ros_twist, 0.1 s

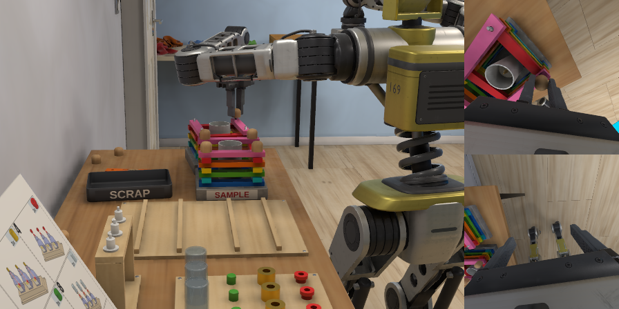R 402 -30 243, 0 0 -100, 0 -100 0, 110. L 476 283 130, 0 0 -100, 55 -83 0, 26. Base. Camera -1221 733 509, 93 -24 -28, -25 -97 1

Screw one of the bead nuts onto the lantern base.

right_twist: {linear: {x: 0.000, y: 0.000, z: 0.000}, angular: {x: 0.00, y: 0.00, z: 0.00}}
right_gripper: {position: 0.110}
left_twist: {linear: {x: -0.001, y: -0.001, z: -0.011}, angular: {x: 0.00, y: 0.00, z: 0.00}}
left_gripper: {position: 0.000}
cmd_vel: {linear: {x: 0.000, y: 0.000}, angular: {z: 0.00}}
